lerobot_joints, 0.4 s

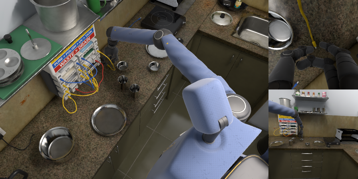R joints 86 19 -124 40 -51 28 67, 1061 -294 52, 10 15 -98, 55 82 18, 0, tips 0 -10 169, 15 29 178, -15 -25 119. Torso joints 863. Base. Camera 9 381 1502, 41 -37 -83, -67 -75 0
{"j1.pos": 86.0, "j2.pos": 18.9, "j3.pos": -124.4, "j4.pos": 40.3, "j5.pos": -51.3, "j6.pos": 27.8, "j7.pos": 67.0, "grip.pos": 0, "thumb_x.pos": 0.0, "thumb_y.pos": -9.8, "thumb_z.pos": 169.2, "index_x.pos": 15.2, "index_y.pos": 28.6, "index_z.pos": 178.5, "middle_x.pos": -15.2, "middle_y.pos": -25.1, "middle_z.pos": 119.0, "t1.pos": 862.9, "forward.pos": 0.0, "left.pos": 0.0, "turn_left.pos": 0.0}

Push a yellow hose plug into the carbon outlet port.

{"j1.pos": 85.9, "j2.pos": 18.9, "j3.pos": -124.3, "j4.pos": 40.5, "j5.pos": -51.0, "j6.pos": 27.2, "j7.pos": 67.1, "grip.pos": 0, "thumb_x.pos": 0.0, "thumb_y.pos": -9.2, "thumb_z.pos": 168.6, "index_x.pos": 15.2, "index_y.pos": 28.5, "index_z.pos": 178.5, "middle_x.pos": -15.2, "middle_y.pos": -25.7, "middle_z.pos": 119.2, "t1.pos": 862.8, "forward.pos": 0.0, "left.pos": 0.0, "turn_left.pos": 0.0}
